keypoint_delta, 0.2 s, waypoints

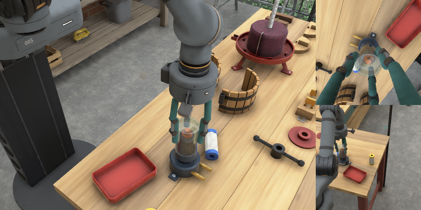R 75 569 508, 0 100 0, -88 0 -48, 55. Base. Camera 1465, 0 68 73, 100 0 0

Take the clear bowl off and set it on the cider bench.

R500476500492500495508500505 B500500500
